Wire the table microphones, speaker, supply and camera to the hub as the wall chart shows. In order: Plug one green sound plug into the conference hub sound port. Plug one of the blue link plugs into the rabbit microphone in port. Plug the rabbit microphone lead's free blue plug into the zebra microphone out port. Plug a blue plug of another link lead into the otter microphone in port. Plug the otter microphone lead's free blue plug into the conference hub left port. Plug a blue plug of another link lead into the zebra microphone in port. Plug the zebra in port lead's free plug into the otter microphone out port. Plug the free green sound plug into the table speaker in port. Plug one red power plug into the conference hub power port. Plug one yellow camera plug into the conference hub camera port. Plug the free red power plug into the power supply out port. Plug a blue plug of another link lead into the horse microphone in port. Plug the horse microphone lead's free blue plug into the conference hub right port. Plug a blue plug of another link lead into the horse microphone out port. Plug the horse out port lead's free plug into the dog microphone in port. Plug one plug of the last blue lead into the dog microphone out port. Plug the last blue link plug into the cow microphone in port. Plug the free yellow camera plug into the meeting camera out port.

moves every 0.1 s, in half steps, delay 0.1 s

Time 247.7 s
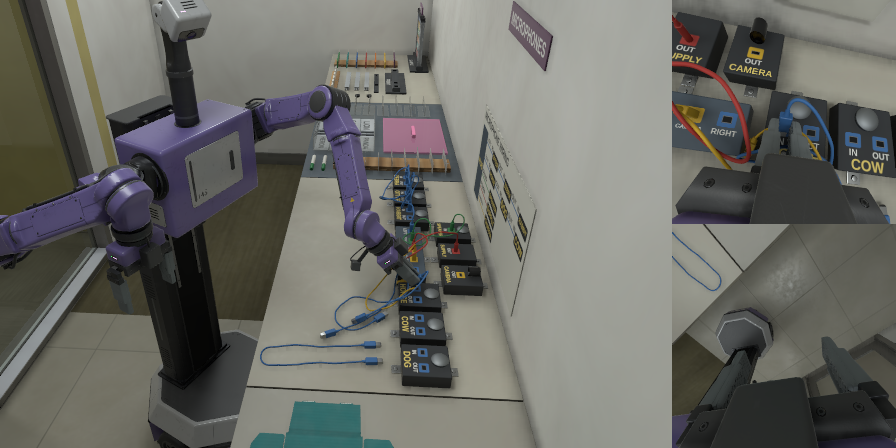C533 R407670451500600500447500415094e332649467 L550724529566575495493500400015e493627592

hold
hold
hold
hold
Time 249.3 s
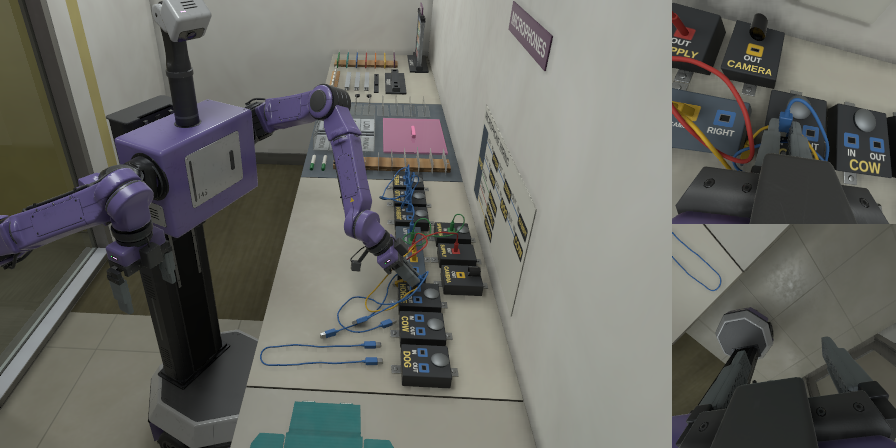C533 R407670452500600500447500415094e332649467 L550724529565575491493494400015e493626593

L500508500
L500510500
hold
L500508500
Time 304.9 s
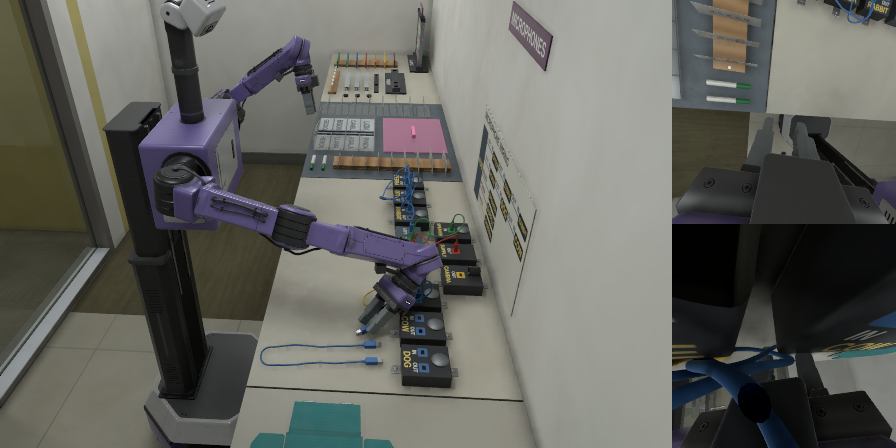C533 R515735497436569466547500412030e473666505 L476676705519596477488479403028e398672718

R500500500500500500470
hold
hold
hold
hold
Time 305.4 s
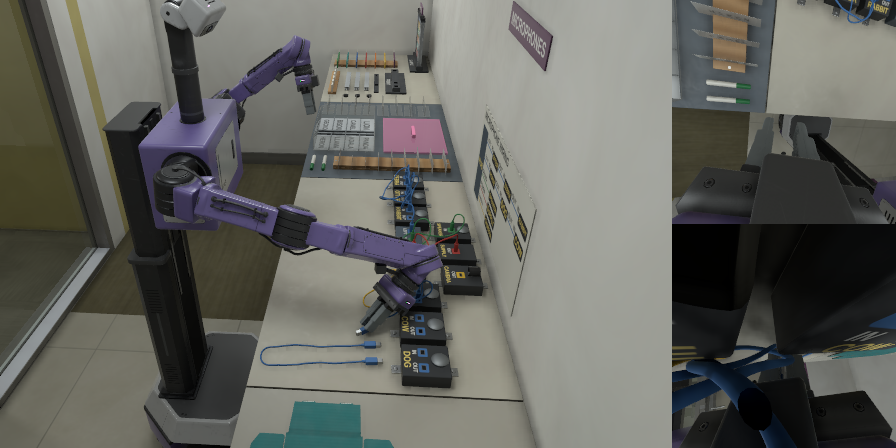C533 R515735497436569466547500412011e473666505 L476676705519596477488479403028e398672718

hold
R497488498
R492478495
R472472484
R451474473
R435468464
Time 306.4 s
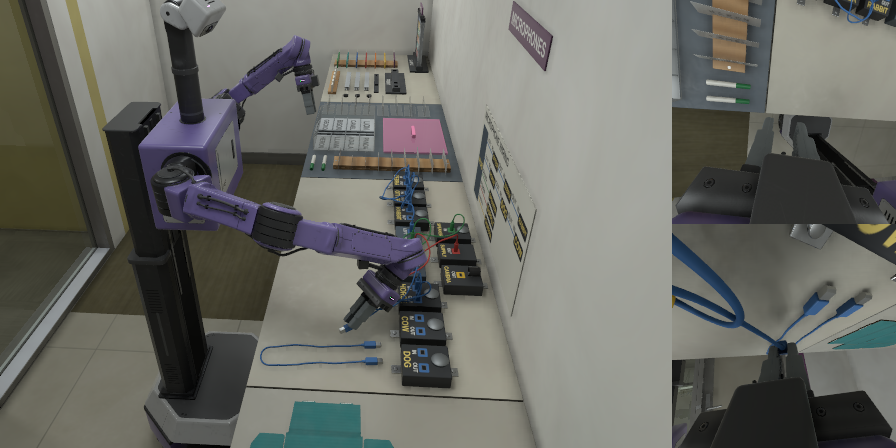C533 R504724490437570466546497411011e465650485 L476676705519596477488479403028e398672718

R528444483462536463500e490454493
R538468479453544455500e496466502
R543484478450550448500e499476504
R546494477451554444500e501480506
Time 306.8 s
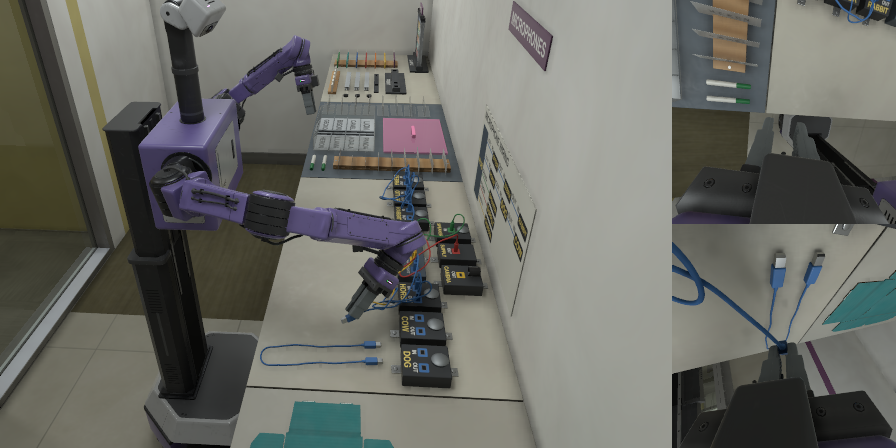C533 R508715488445574462523470408011e464643485 L476676705519596477488479403028e398672718

R548498479452554442500e501486506
R548498479454556439500
R548498479457556438500
R548498479460558438500
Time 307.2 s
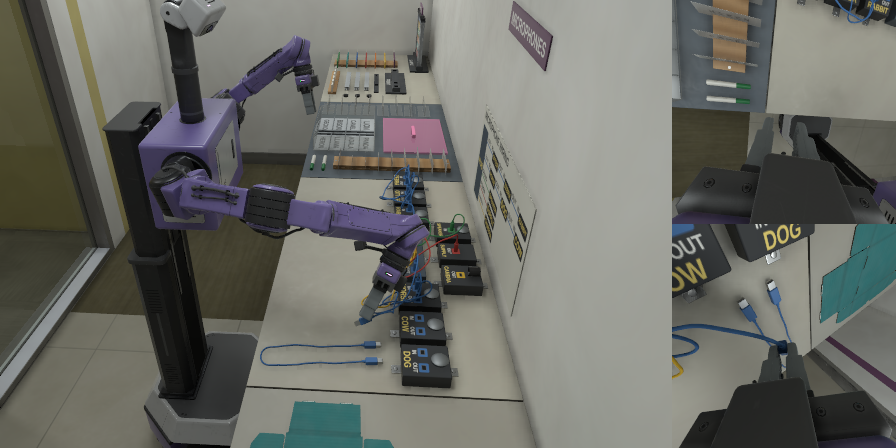C533 R516715484457579456480444419011e464640486 L476676705519596477488479403028e398672718

R546498477462558437500e501486506
R548496479463558435500e499488504
R546496477467558433500
R548496479470558433500
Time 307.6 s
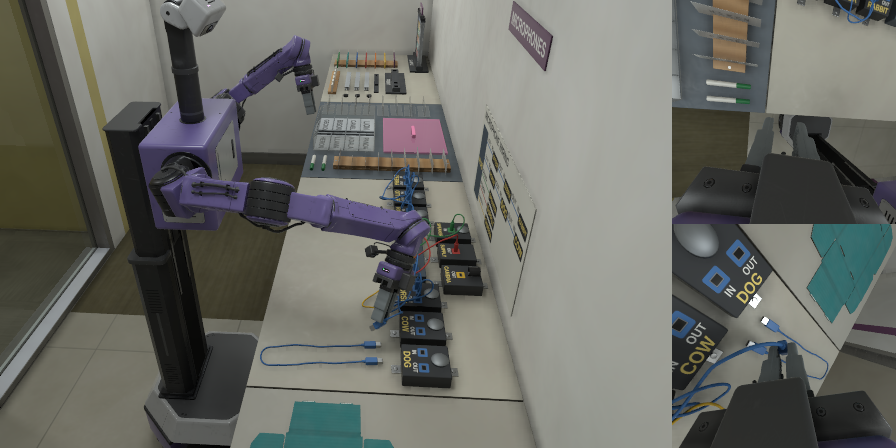C533 R523715480471582450436444446011e464638487 L476676705519596477488479403028e398672718

R548496479473558432500
R552498479476558431500
R558504478480558432500e509500515
R572518478484552437500e521522526
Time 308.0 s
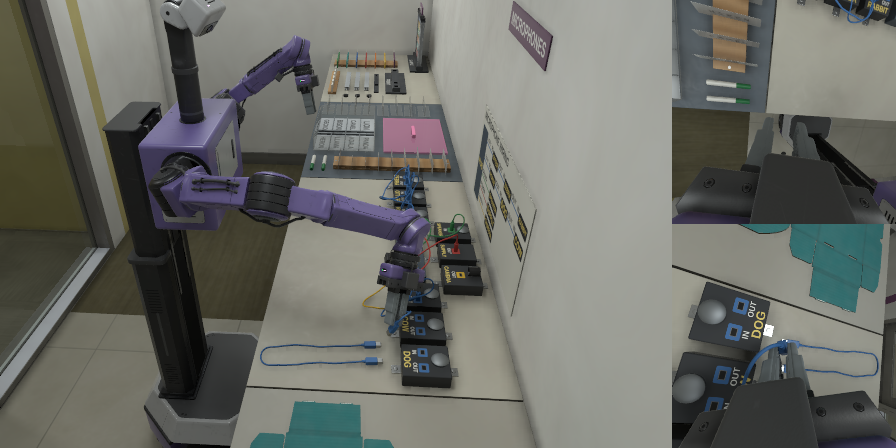C533 R532714477485582444407470481011e465636489 L476676705519596477488479403028e398672718

R581530482487542446500e536546540
R576534486491528463500
R559530493495516478500
R535520497
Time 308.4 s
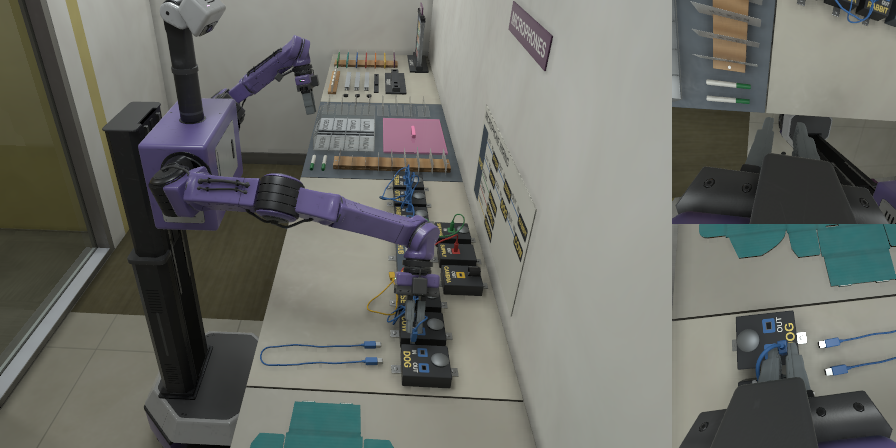C533 R544719474494581441400497505011e470644496 L476676705519596477488479403028e398672718

hold
hold
hold
hold
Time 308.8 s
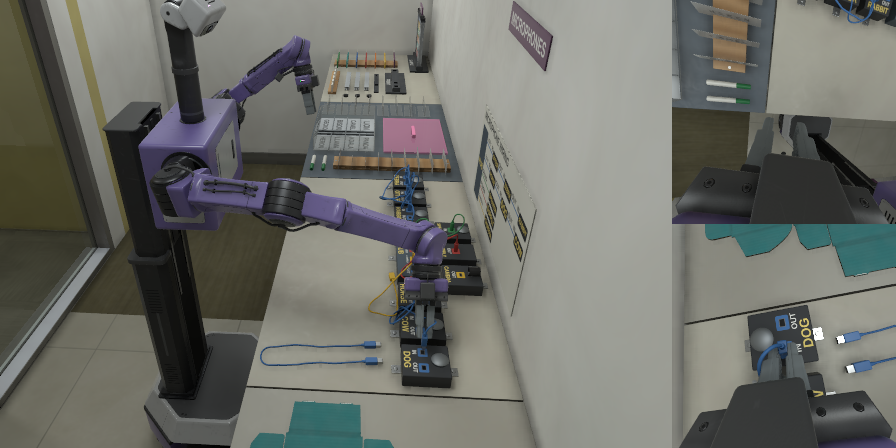C533 R547720473496581441400500507011e471646498 L476676705519596477488479403028e398672718

R498506499497500501500
R497512498494500501500
R498516499
R498516499
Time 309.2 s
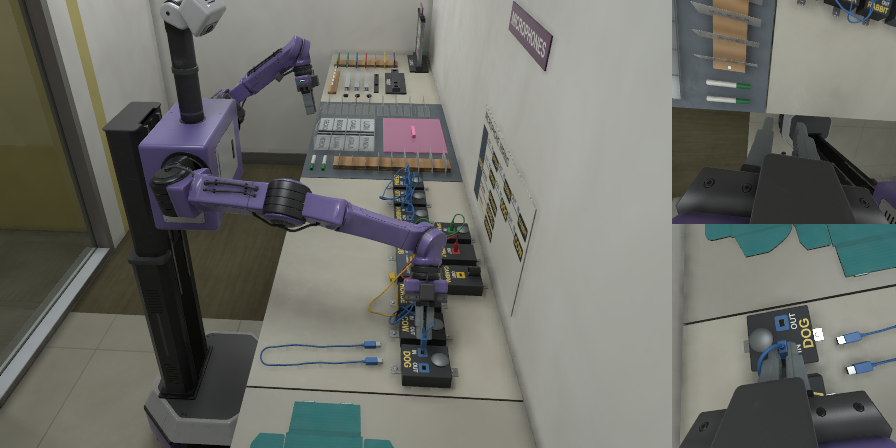C533 R547722473496579439400500507011e472647499 L476676705519596477488479403028e398672718

R500514500497500501500
R500514500
hold
hold
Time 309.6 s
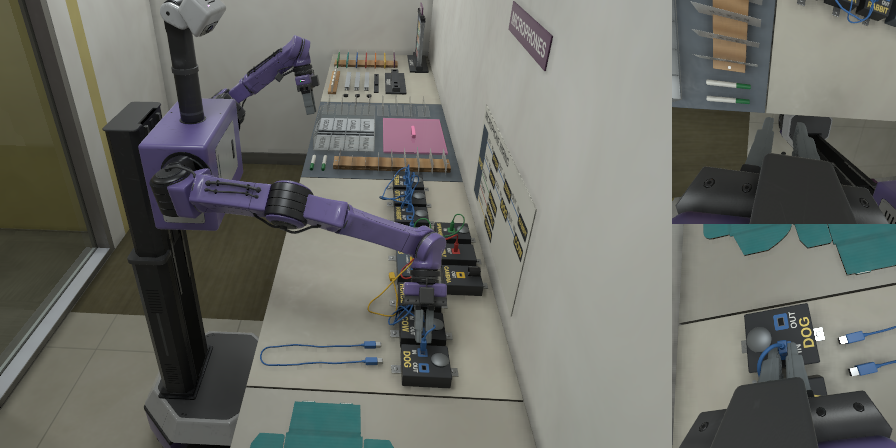C533 R547724473496579438400500507011e472648500 L476676705519596477488479403028e398672718

hold
R500518500504500501500
R500530500507500500500
R501540503
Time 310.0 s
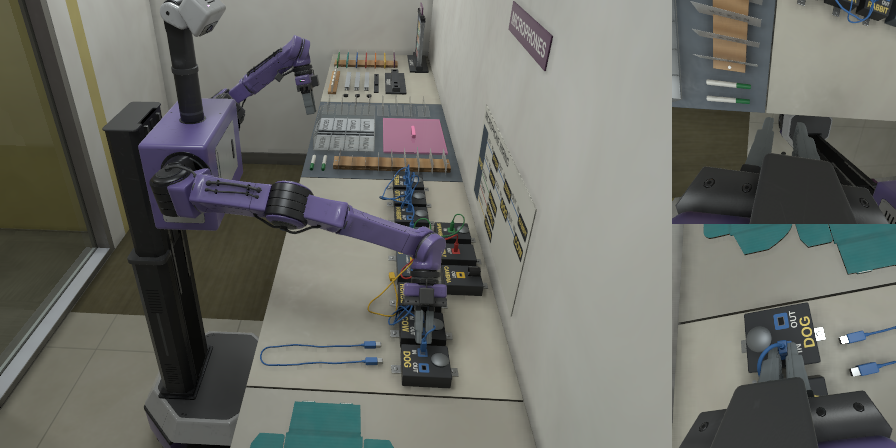C533 R547725473496579439400500507011e472649500 L476676705519595477488479403028e398672718

R499540504
R501544506
R501540506
hold
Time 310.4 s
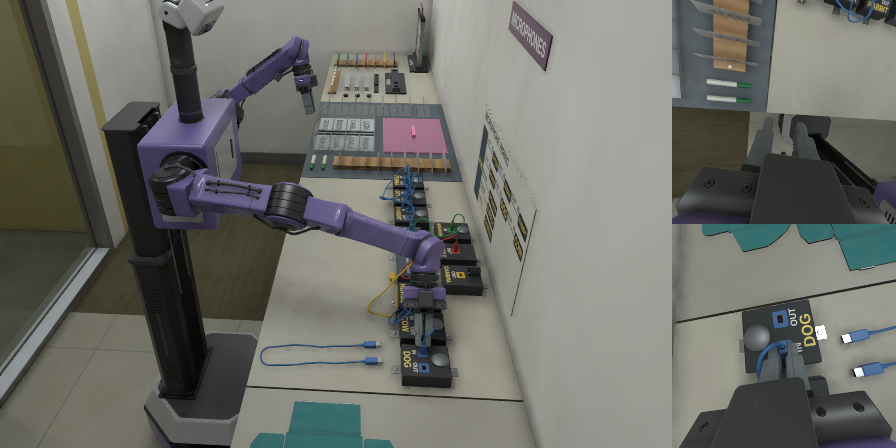C533 R547727473496578437400500507011e473651502 L475676706519595477488479403028e398672718

R499536504
R501526503
R500514500
R499506497
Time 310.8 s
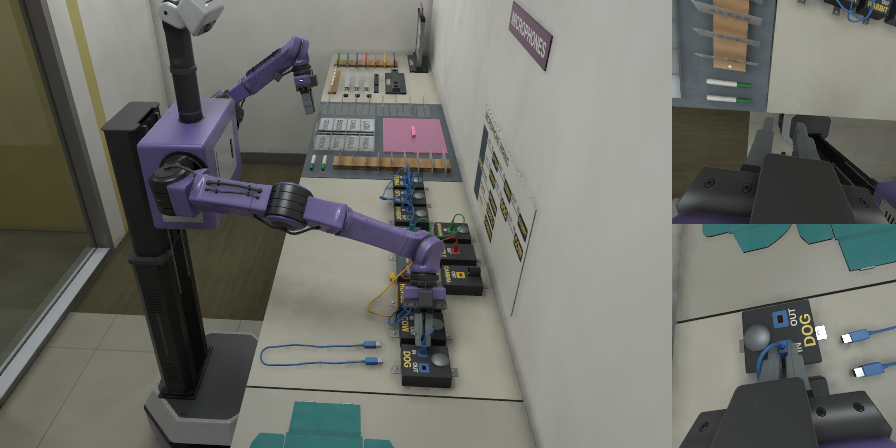C533 R547727473496578437400500507011e473651501 L476676705519595477488479403028e398672718

R499498497
R499496497
hold
hold
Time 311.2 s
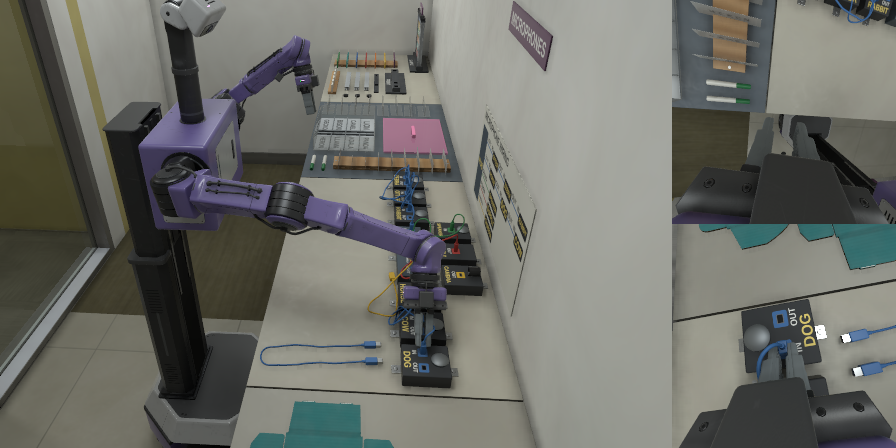C533 R547727473496580440400499507011e472649500 L476676705519596477488479403028e398672718

hold
R500498500501500498517
hold
R500498500
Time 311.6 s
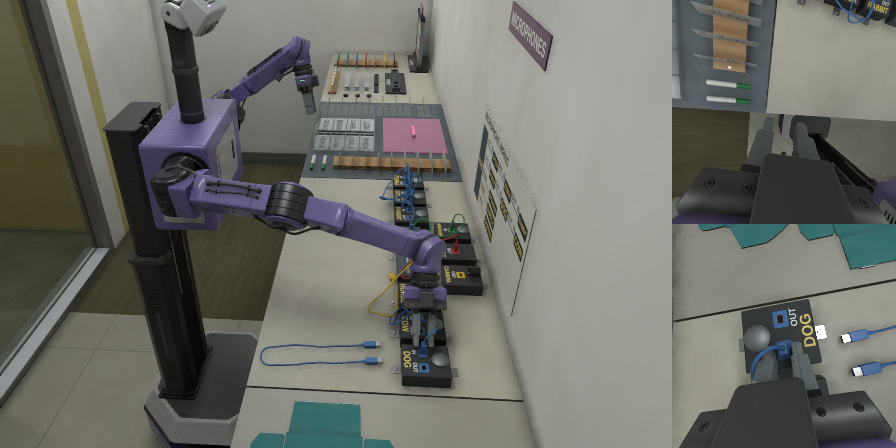C533 R547726473496580441400500507028e472649499 L476676705519596477488479403028e398672718

hold
R501494506e502504497
R501484513
R494464524501500503500
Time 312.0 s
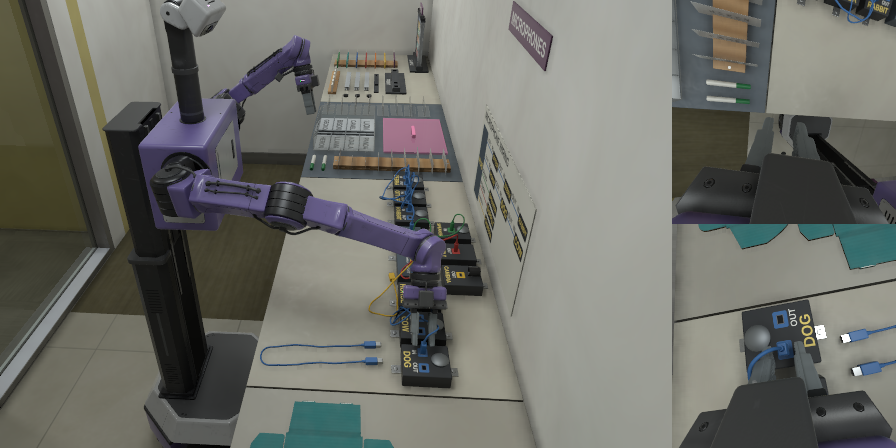C533 R547725474496581441400500507027e472648499 L476676705519596477488479403028e398672718

R480438537501498503500
R466428537503488507500
R451432530504472512500
R447454515507454522500e449438435
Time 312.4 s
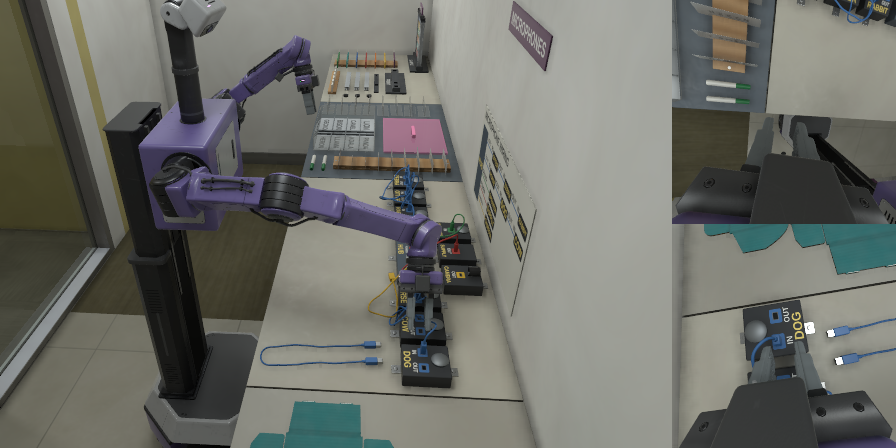C533 R543715479497581442400497501028e468638495 L476676705518596477488479403028e398672718

R456476502510438528500e450464431
R470494495510426533522e453488433
R480500494509418534500e457500438
R484504495507414533500e456504443
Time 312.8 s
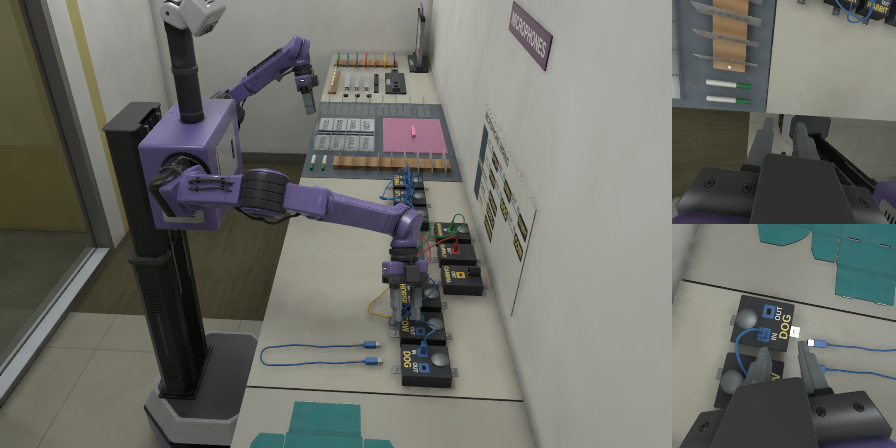C533 R537713479505584446409481462050e460634484 L476676705519596477488479403028e398672718

R486502496505414532500e457508445
R486502496502414530500e455508449
R484502495500412529500e456514450
R486502493497412527500
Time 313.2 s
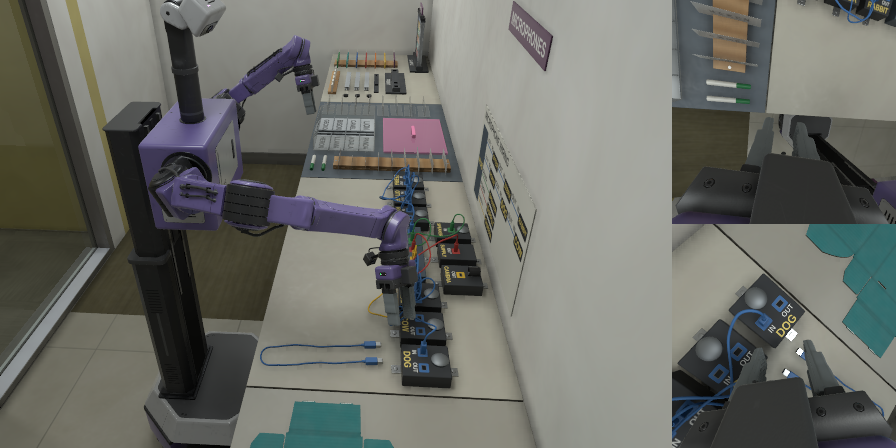C533 R534713478515587453443469424050e453635475 L476676705519596477488479403028e398672718

R486502493495412526500
R486502496492412523500
R486500496490410522500
R486500496487410520500e451522461
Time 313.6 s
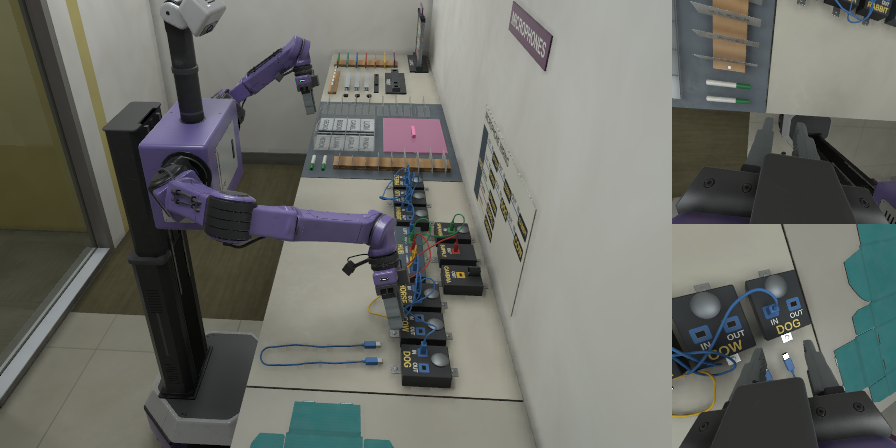C533 R532713478525588460492461408050e445637468 L476676705519596477488479403028e398672718

R484502495483410518500
R484502495482412517500
R484502495481412514500
R486500496478412512500
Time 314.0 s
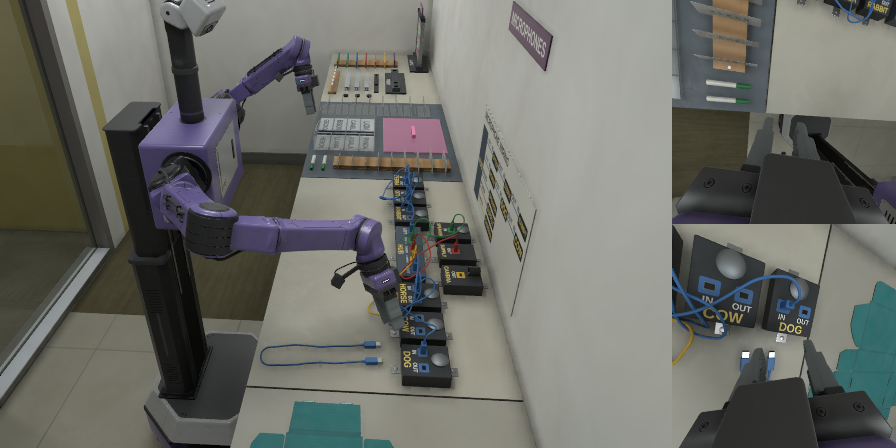C533 R529713477535588467541454421050e437640462 L476676705519596477488479403028e398672718

R486500496476412511500
R487500494472412510500
R486500493470412509500
R486502493468412505500e443532477
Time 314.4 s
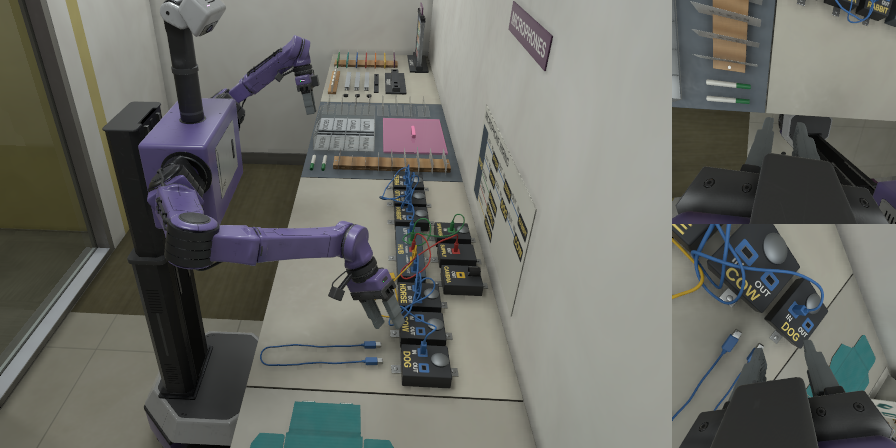C533 R527713476544586475575449458050e428644458 L476676705519596477488479403028e398672718

R484500495466414504500e442534479
R484500495464416500500
R484498495460416500500
R486498496459416497500
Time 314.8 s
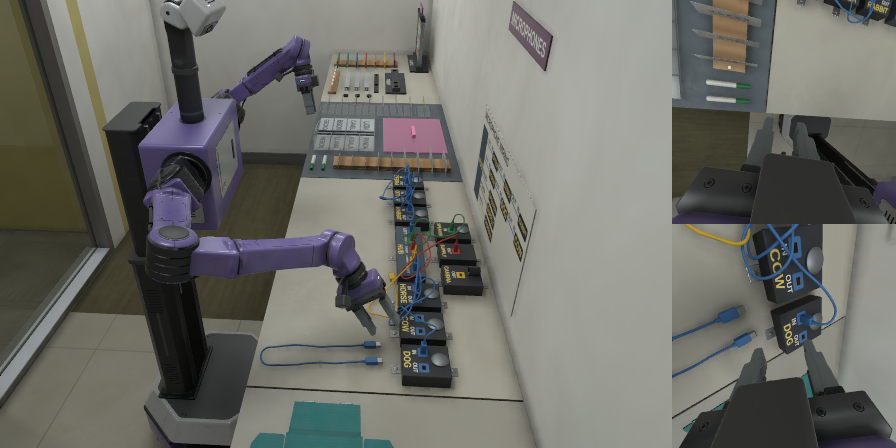C533 R525713475554582482584447509050e419649455 L476676705519596477488479403028e398672718

R486498496456418498500
R486500493456420495500
R484500495452420493500
R486498493451422492500
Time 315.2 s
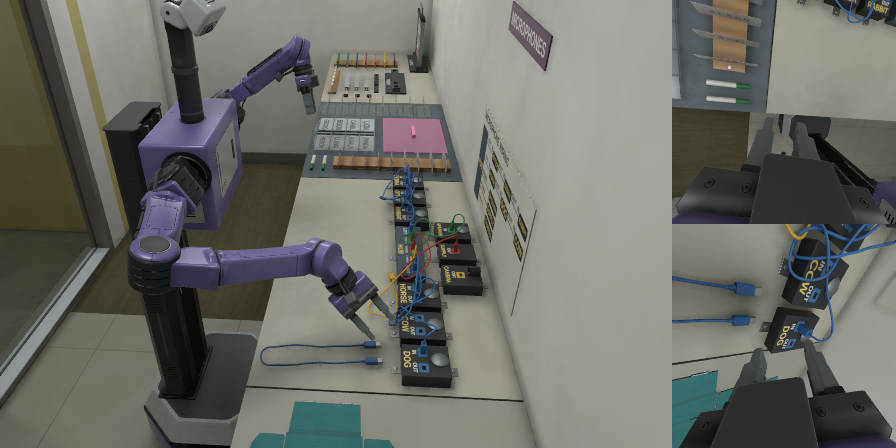C533 R522713474563577489567454558050e410654453 L476676705519596477488479403028e398672718

R484498495447424489500
R484500495446426488500
R484502495445426485500
R484518495447432487500
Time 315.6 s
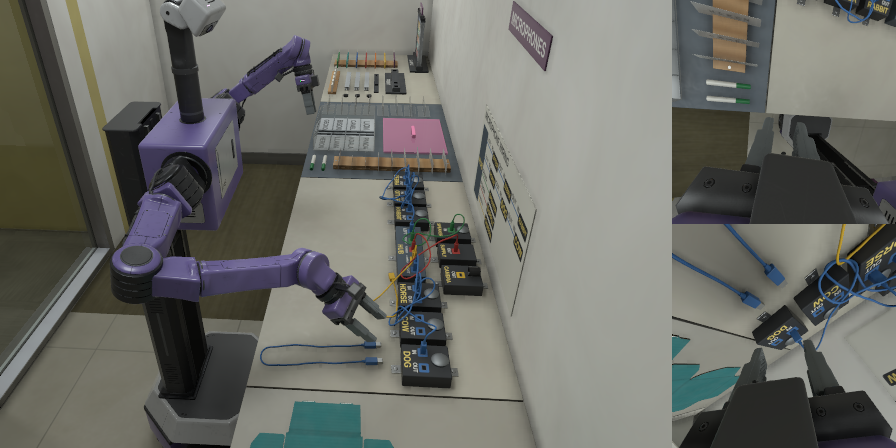C533 R520713473571571496531474591050e401659453 L476676705519596477488479403028e398672718

R487540494449440486500
R489556495460452488500
R492560497472468491500
R497544498484482495500
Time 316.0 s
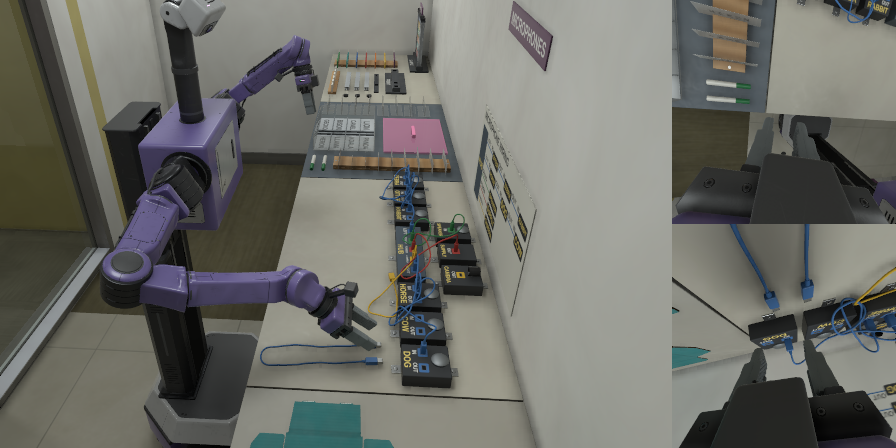C533 R518721472576565501501497600050e397661454 L476676705519596477488479403028e398672718

R497526501
hold
hold
hold
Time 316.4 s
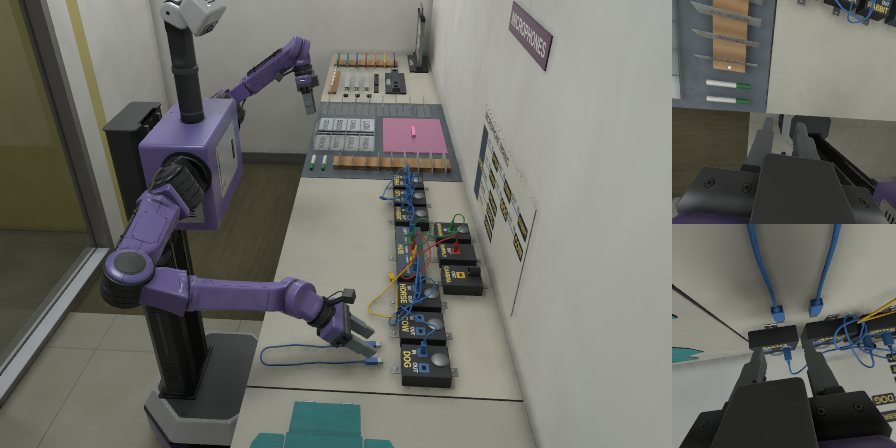C533 R517724472577564502498500600050e398661454 L476676705519596477488479403028e398672718

R501524498499502509484
R501548498499502516500
R500562500499502516500
R500560500501502510500
R499546502
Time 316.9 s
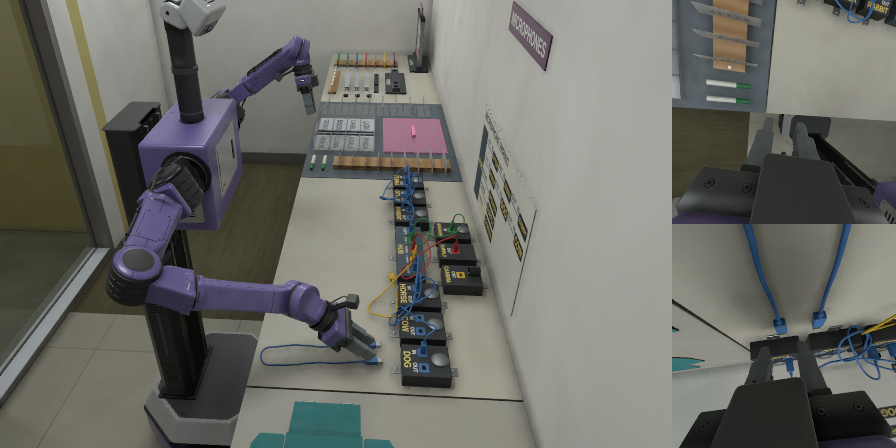C533 R518731472572569501499500600034e404658453 L476676705519596477488479403028e398672718

R498534499
hold
hold
R500502500
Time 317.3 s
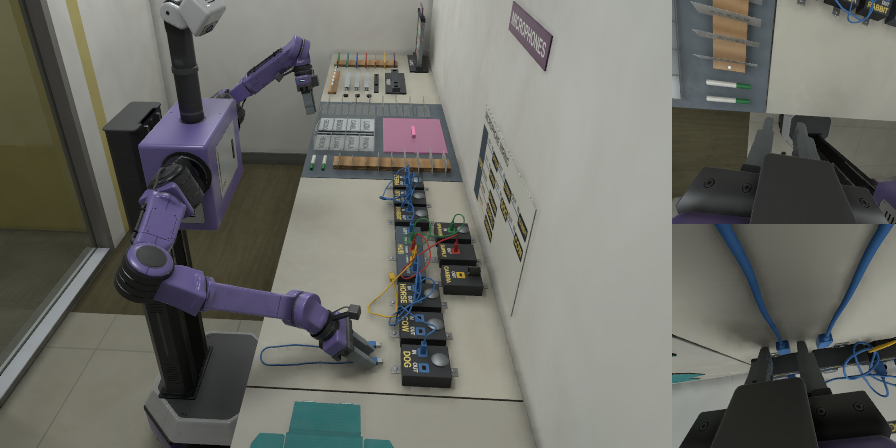C533 R518736472571570501499500600034e407657453 L476676705519596477488479403028e398672718

hold
R499500502500500500466
hold
R500500500
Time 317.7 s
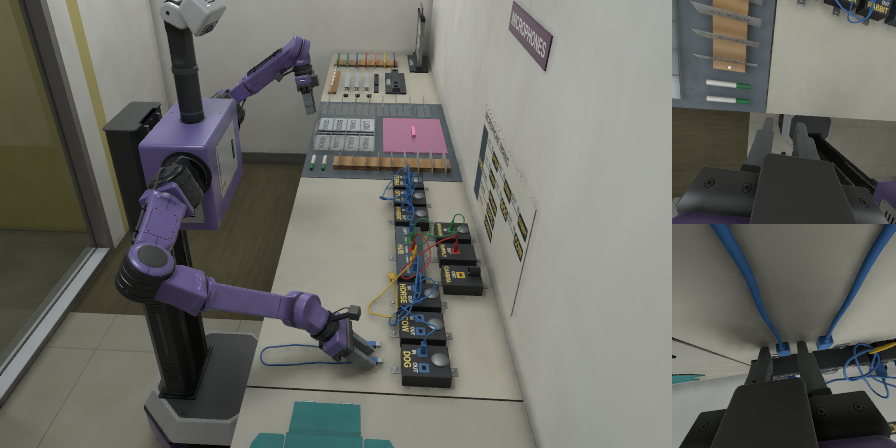C533 R517736472571570501499500600015e407657453 L476676705519596477488479403028e398672718

hold
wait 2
R500488500
R500472500
R501442498502502501500
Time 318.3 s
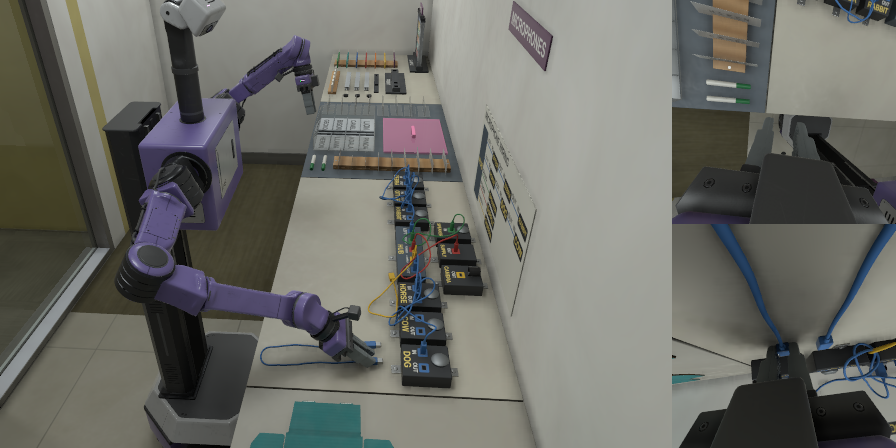C533 R517736472571570500499500600015e406658453 L476676705519596477488479403028e398672718

R501416498504504501500
R503406499514514500500
R507412497526526500500
R510436495540540500500
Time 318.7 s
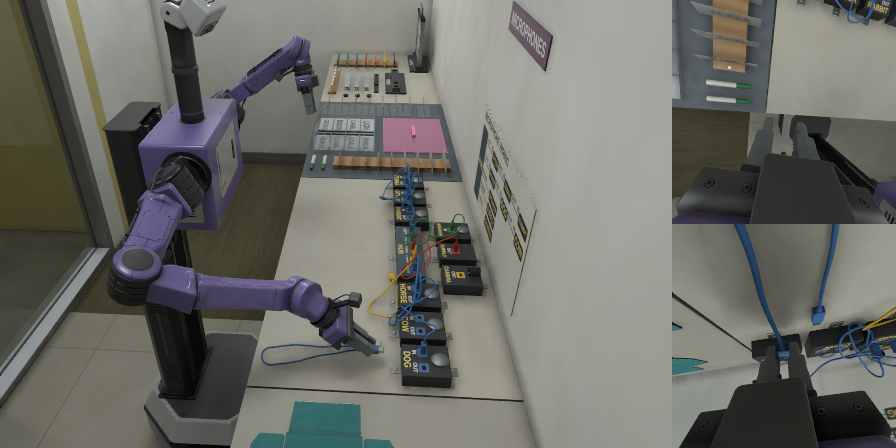C533 R518723472571570500504495600015e400660453 L476676705519596477488479403028e398672718

R515462491550552500500
R517482489558560500500
R517492489562562500500
R517496489562564500500
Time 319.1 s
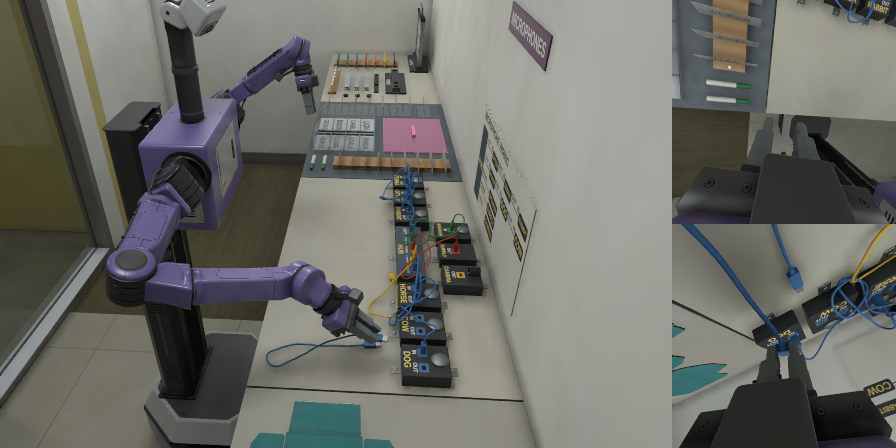C533 R520716470571570500532468589015e401659453 L476676705519596477488479403028e398672718

R517496489563564498500
R517496489563564498500
R518496488563564498500
R518496488563564498500
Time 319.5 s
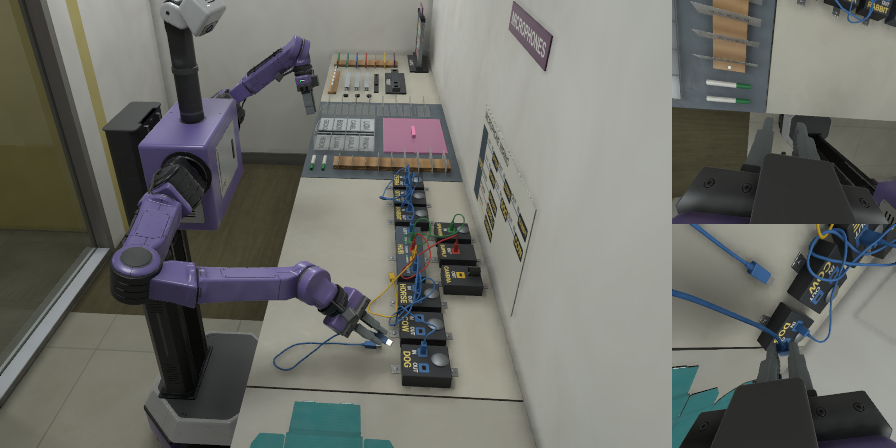C533 R523716469571570499559441555015e404658453 L476676705519596477488479403028e398672718

R517496489563564498500
R517496489563566498500
R517496489563564498500
R517496489563564498500
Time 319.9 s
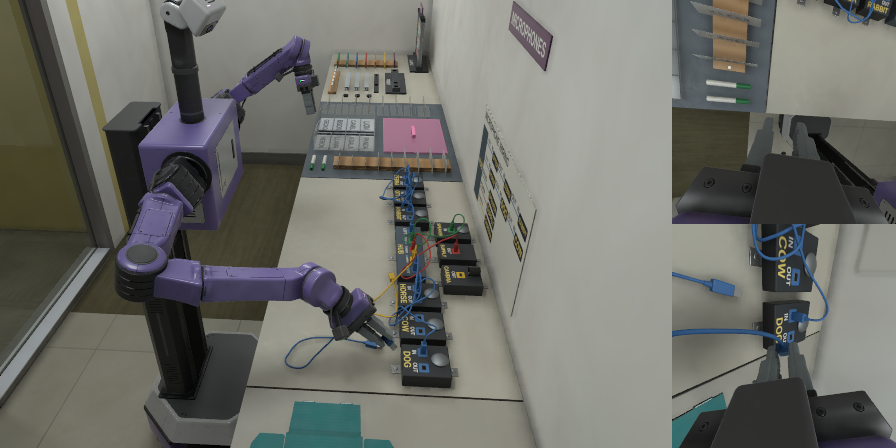C533 R526715467572570498570429506015e407656453 L476676705519596477488479403028e398672718

R517498489563564498500
R517496489563564498500
R517496489563566498500
R517496489563566498500
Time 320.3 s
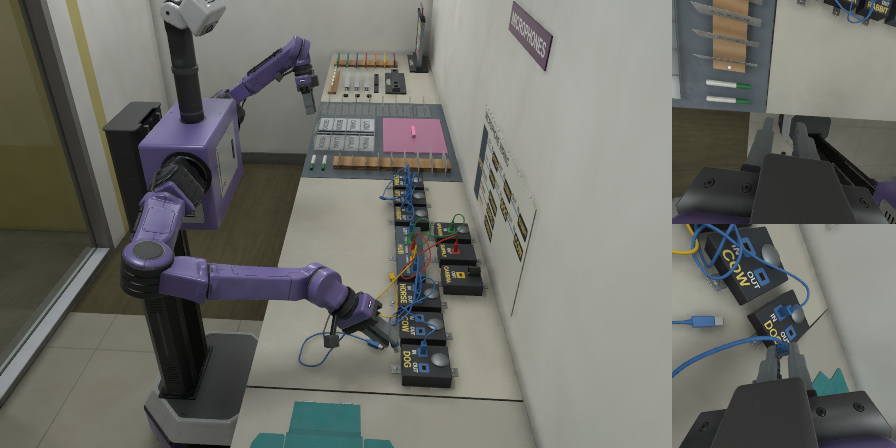C533 R529715465571570497562435456015e410654453 L476676705519596477488479403028e398672718

R517496489564564497500
R518496488563564496500
R519498489563564496500
R522500488563564496500
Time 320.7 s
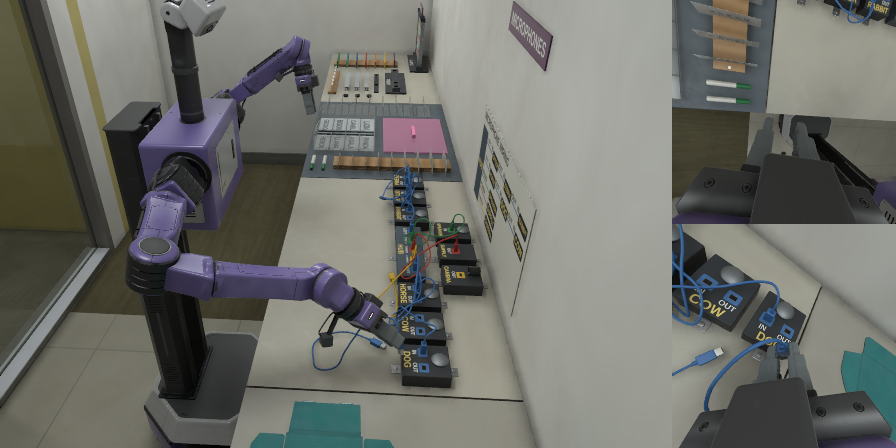C533 R531714463571570496537458417015e413652453 L476676705519596477488479403028e398672718

R529506488562562497500
R548520489554556497500
R561532490544546498500e579480518
R559536493530532498500
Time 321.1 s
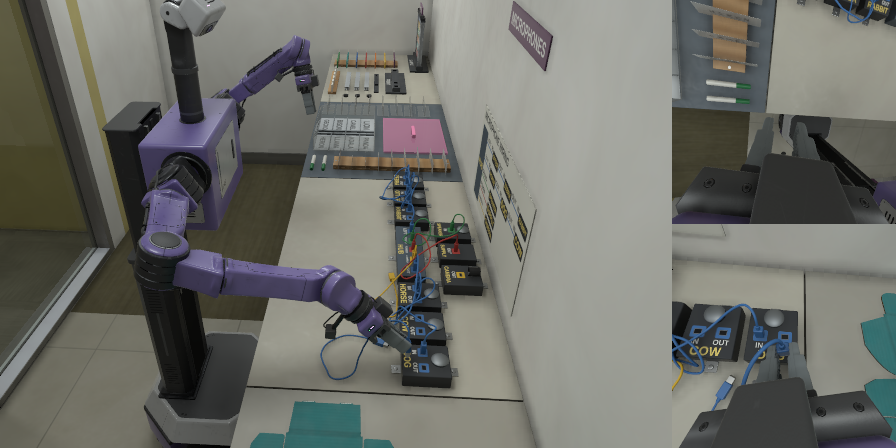C533 R537716461571570495504489401015e421649455 L476676705519596477488479403028e398672718

R547530495518518498500
R527522496
R511518498
R503516499
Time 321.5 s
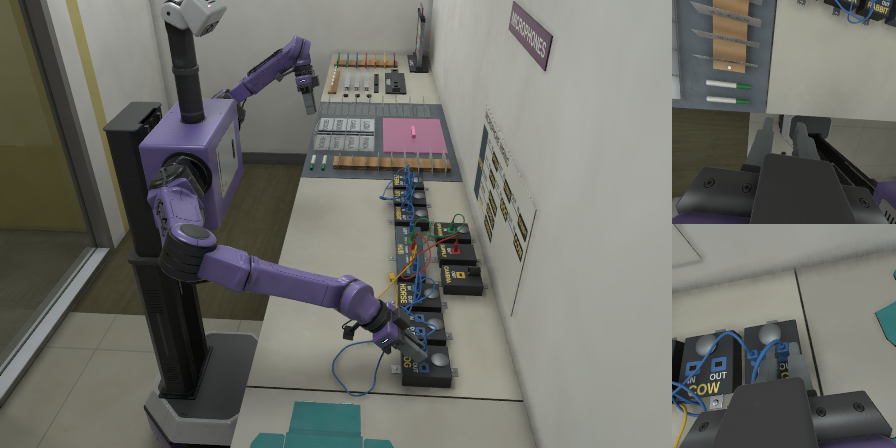C533 R545721460571570495493500400015e429648457 L476676705519596477488479403028e398672718

R500516500
R500516500
R500514500
hold
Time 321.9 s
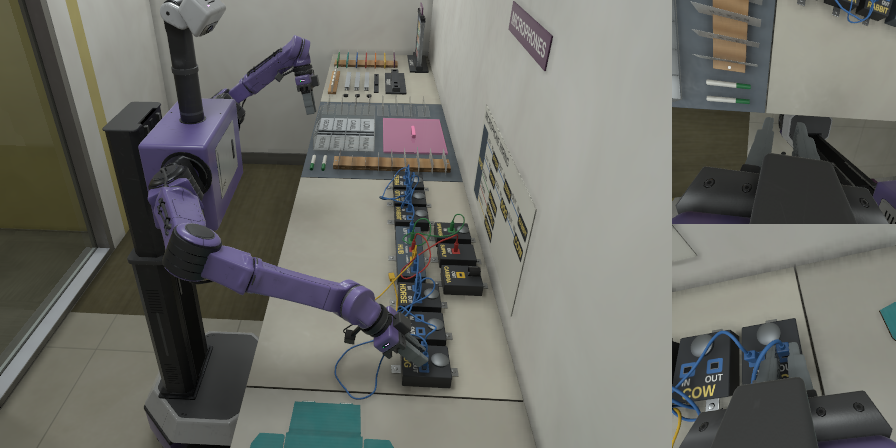C533 R545723460571570495493500400015e430649458 L476676705519596477488479403028e398672718

hold
hold
hold
R500516500
R498530499
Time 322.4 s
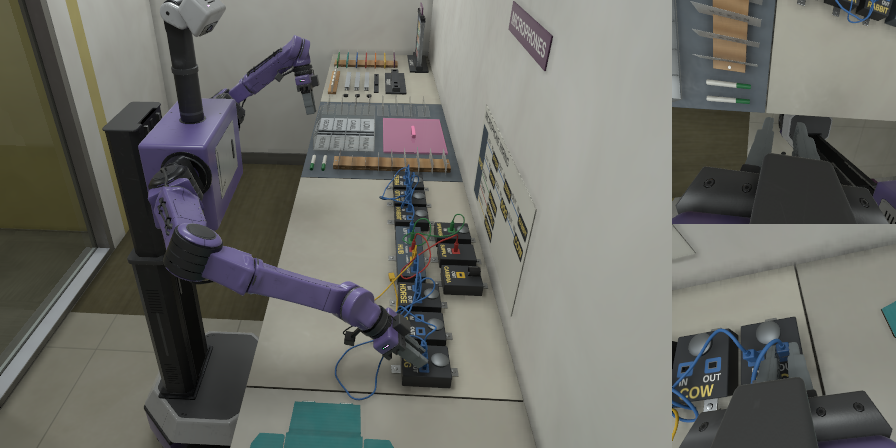C533 R545724460571570495493500400015e430649458 L476676705519596477488479403028e398672718

R496538499
R496538499
R494540498
R494538498
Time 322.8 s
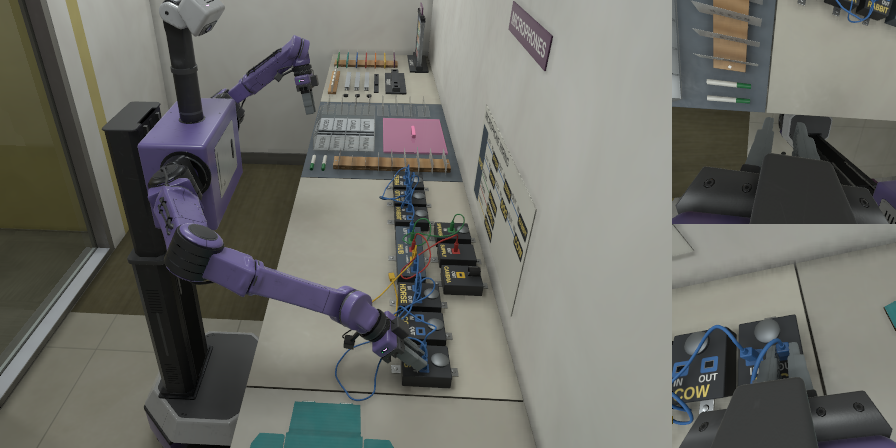C533 R545726460573568495493500400015e431650458 L476676706519595477488479403028e398672718

R494538498
R494536498
R496526499
R498514499
